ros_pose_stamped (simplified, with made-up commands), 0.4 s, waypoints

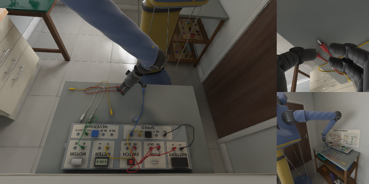R 493 -414 47, -15 -36 -92, 72 -68 15, 20, tips 0 -22 159, 15 20 160, -15 21 160. Base. Camera 961 -482 793, -49 17 -86, 21 97 8
pose: {position: {x: 0.4934, y: -0.4143, z: 0.0473}, orientation: {x: 0.905, y: 0.375, z: -0.139, w: 0.142}}
gripper: {position: 0.0203}
thumb: {thumb_x: 0.0000, thumb_y: -0.0223, thumb_z: 0.1587}
index: {index_x: 0.0152, index_y: 0.0202, index_z: 0.1597}
middle: {middle_x: -0.0152, middle_y: 0.0209, middle_z: 0.1598}
base: {forward: 0.0000, left: 0.0000, turn_left: 0.000}

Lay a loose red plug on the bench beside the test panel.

pose: {position: {x: 0.4924, y: -0.4154, z: 0.0316}, orientation: {x: 0.906, y: 0.375, z: -0.136, w: 0.142}}
gripper: {position: 0.0207}
thumb: {thumb_x: 0.0000, thumb_y: -0.0222, thumb_z: 0.1588}
index: {index_x: 0.0152, index_y: 0.0205, index_z: 0.1598}
middle: {middle_x: -0.0152, middle_y: 0.0213, middle_z: 0.1600}
base: {forward: 0.0001, left: 0.0000, turn_left: 0.001}
